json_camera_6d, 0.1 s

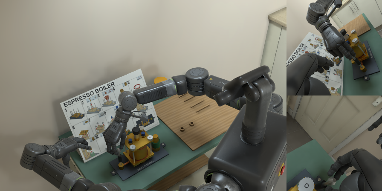R -105 230 1480, 6 75 66, -63 55 -55, 19, tips 15 30 124, 24 64 126, 6 64 125, -10 40 65, -22 39 59. L -257 247 1364, 24 57 79, -60 73 -34, 96, tips 15 12 123, 21 -106 124, 4 -106 125, -13 -107 122, -28 -104 102. Base. Camera 1281, -6 -75 -66
{"right": {"position": [-0.105, 0.230, 1.480], "rotation": [0.776, 0.382, -0.503, -0.628, 0.546, -0.555], "gripper": 0.019, "thumb": [0.015, 0.030, 0.124], "index": [0.024, 0.064, 0.126], "middle": [0.006, 0.064, 0.125], "ring": [-0.010, 0.040, 0.065], "little": [-0.022, 0.039, 0.059]}, "left": {"position": [-0.257, 0.247, 1.364], "rotation": [0.766, 0.389, -0.512, -0.597, 0.727, -0.340], "gripper": 0.096, "thumb": [0.015, 0.012, 0.123], "index": [0.021, -0.106, 0.124], "middle": [0.004, -0.106, 0.125], "ring": [-0.013, -0.107, 0.122], "little": [-0.028, -0.104, 0.102]}, "base": [0.000, 0.000, 0.000]}

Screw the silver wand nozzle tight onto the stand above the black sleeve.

{"right": {"position": [-0.106, 0.230, 1.481], "rotation": [0.961, 0.138, -0.240, -0.271, 0.651, -0.709], "gripper": 0.019, "thumb": [0.015, 0.030, 0.124], "index": [0.024, 0.064, 0.126], "middle": [0.006, 0.064, 0.125], "ring": [-0.010, 0.040, 0.066], "little": [-0.021, 0.039, 0.059]}, "left": {"position": [-0.257, 0.247, 1.363], "rotation": [0.766, 0.389, -0.512, -0.596, 0.728, -0.339], "gripper": 0.096, "thumb": [0.015, 0.012, 0.123], "index": [0.021, -0.106, 0.124], "middle": [0.004, -0.106, 0.125], "ring": [-0.013, -0.107, 0.122], "little": [-0.028, -0.104, 0.102]}, "base": [0.000, 0.000, 0.000]}
